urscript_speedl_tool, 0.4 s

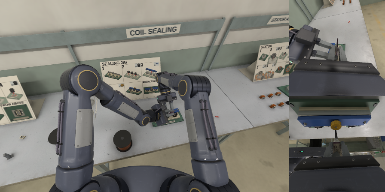R 158 642 420, 22 69 -69, 95 1 31, 26. L 157 615 403, 77 47 42, 29 32 -90, 12. Base. Head 0 49. Camera 740, 0 75 66, 100 0 0

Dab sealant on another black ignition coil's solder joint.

speedl(in_tool([-0.012, 0.000, -0.012, -0.01, -0.01, 0.01]), a=5) # right
rq_move(200) # right
speedl(in_tool([0.014, -0.004, -0.009, 0.00, 0.00, 0.00]), a=5) # left
rq_move(214) # left
set_base([0.000, 0.000, 0.000])
set_head([0.00, 0.00])
